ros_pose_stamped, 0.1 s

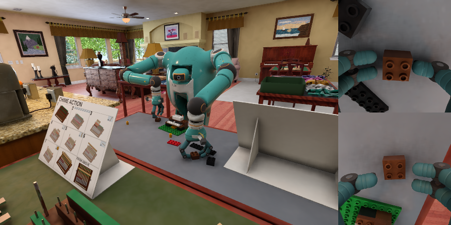R 345 -59 33, 0 0 -100, -98 -21 0, 41, tips 0 -30 130, 12 29 130, -12 28 130. L 601 339 2, -1 -1 -100, 72 -70 0, 42, tips 0 30 129, 12 -29 131, -12 -29 131. Base. Camera 1183 609 436, -78 -53 -33, -55 83 -4
right_pose: {position: {x: 0.3449, y: -0.0593, z: 0.0335}, orientation: {x: -0.779, y: 0.627, z: -0.001, w: 0.001}}
right_gripper: {position: 0.0413}
right_thumb: {thumb_x: 0.0000, thumb_y: -0.0298, thumb_z: 0.1298}
right_index: {index_x: 0.0115, index_y: 0.0286, index_z: 0.1304}
right_middle: {middle_x: -0.0115, middle_y: 0.0285, middle_z: 0.1304}
left_pose: {position: {x: 0.6007, y: 0.3390, z: 0.0016}, orientation: {x: 0.922, y: 0.388, z: -0.006, w: 0.003}}
left_gripper: {position: 0.0416}
left_thumb: {thumb_x: 0.0000, thumb_y: 0.0298, thumb_z: 0.1294}
left_index: {index_x: 0.0115, index_y: -0.0289, index_z: 0.1305}
left_middle: {middle_x: -0.0115, middle_y: -0.0289, middle_z: 0.1307}
base: {forward: 0.0000, left: 0.0000, turn_left: 0.000}

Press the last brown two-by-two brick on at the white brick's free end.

right_pose: {position: {x: 0.3449, y: -0.0593, z: 0.0334}, orientation: {x: -0.779, y: 0.627, z: -0.001, w: 0.001}}
right_gripper: {position: 0.0412}
right_index: {index_x: 0.0115, index_y: 0.0286, index_z: 0.1303}
right_middle: {middle_x: -0.0115, middle_y: 0.0286, middle_z: 0.1303}
left_pose: {position: {x: 0.6006, y: 0.3392, z: 0.0016}, orientation: {x: 0.921, y: 0.388, z: -0.006, w: 0.003}}
left_gripper: {position: 0.0318}
left_thumb: {thumb_x: 0.0000, thumb_y: 0.0233, thumb_z: 0.1294}
left_index: {index_x: 0.0115, index_y: -0.0244, index_z: 0.1305}
left_middle: {middle_x: -0.0115, middle_y: -0.0244, middle_z: 0.1307}
